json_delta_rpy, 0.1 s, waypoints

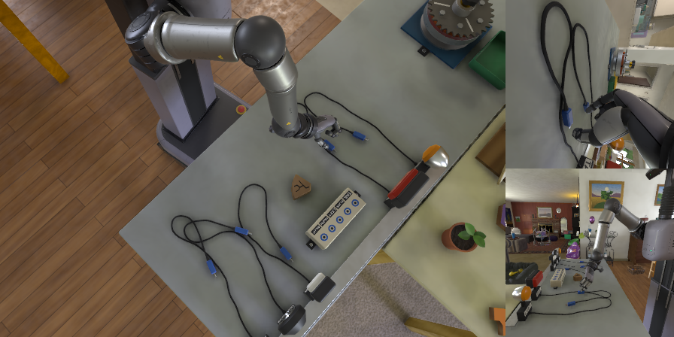R 503 -11 896, 64 -5 -77, 8 100 0, 20, tips 13 17 104, 13 62 105, 5 37 62, -8 33 55. Base. Camera 525 -453 1937, -14 23 -96, 82 57 1

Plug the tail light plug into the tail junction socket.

{"arm": {"position": {"x": 1.0, "y": 0.0, "z": -2.9}, "rotation": {"roll": -0.1, "pitch": -0.2, "yaw": 0.3}, "thumb": {"thumb_x": 0.2, "thumb_y": 0.1, "thumb_z": 0.1}, "index": {"index_x": -0.1, "index_y": 0.1, "index_z": 0.0}, "middle": {"middle_x": 0.0, "middle_y": 0.0, "middle_z": 0.1}, "ring": {"ring_x": 0.0, "ring_y": 0.0, "ring_z": 0.1}}, "base": {"forward": 0.8, "left": -0.3, "turn_left": 0.1}}
